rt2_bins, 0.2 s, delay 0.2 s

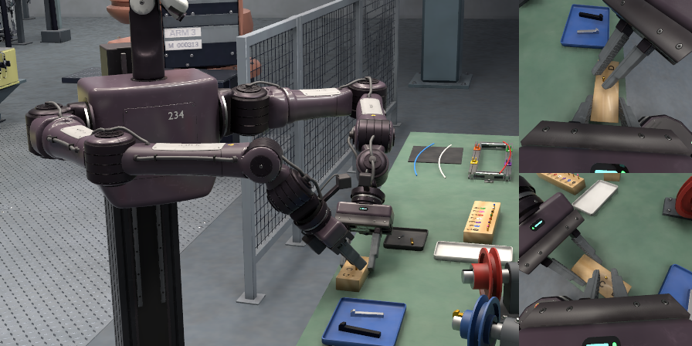R 533 268 895, 0 65 -76, 100 0 0, 20. L 496 291 871, 50 -42 -75, -64 -77 0, 44. Camera 1913 -458 1526, -90 35 -28, 37 93 -3

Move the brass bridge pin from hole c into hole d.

0 128 128 128 128 128 128 224 128 128 128 128 128 128 175
